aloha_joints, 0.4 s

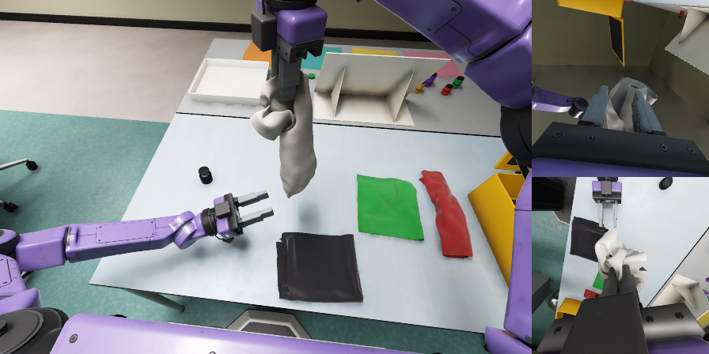R joints 120 10 97 73 -10 -141 1, 459 12 456, 0 0 -100, 85 53 0, 8. L joints 48 62 87 119 54 -43 -161, 403 36 178, 33 -92 22, 94 34 0, 39. Torso joints 719. Base. Head 6 54. Camera 123 7 684, 58 6 -81, 10 -100 0
[0.832, 1.086, 1.527, 2.069, 0.941, -0.745, -2.816, 0.42, 2.088, 0.177, 1.697, 1.266, -0.174, -2.462, 0.022, 0.09, 0.719, 0.000, 0.000, 0.000, 0.100, 0.950]

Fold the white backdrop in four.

[0.829, 1.036, 1.552, 2.078, 0.972, -0.680, -2.880, 0.36, 2.088, 0.177, 1.698, 1.266, -0.173, -2.463, 0.020, 0.05, 0.719, 0.000, 0.000, 0.000, 0.100, 0.951]
